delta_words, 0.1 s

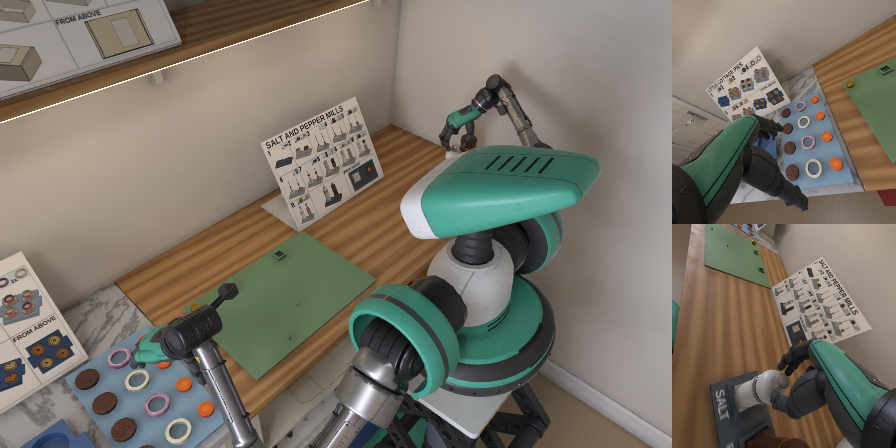R 390 851 1377, -1 100 0, -99 -1 -12, 34, tips 15 22 124, 23 72 125, 6 71 125, -10 40 66, -21 39 60. L -297 799 522, 0 100 0, 88 0 -47, 96, tips 15 12 123, 21 -106 124, 4 -106 125, -13 -107 122, -28 -104 102. Base. Camera 1037, 0 65 76, 100 0 0

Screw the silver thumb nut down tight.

R right 1 near 1 tipright 1 close 1t500501500r500500499l499500499 L right 1 near 1 tipaway 0 B500500500
